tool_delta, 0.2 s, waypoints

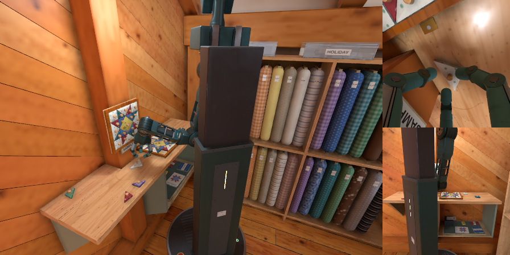R -278 570 867, -22 97 8, 22 13 -97, 34, tips 0 -25 152, 22 13 152, -22 13 152. Base. Camera 635, 0 42 91, 100 -1 0

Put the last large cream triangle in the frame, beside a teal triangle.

R483512506500497498501t500501500i500500500m500500500 B500500500
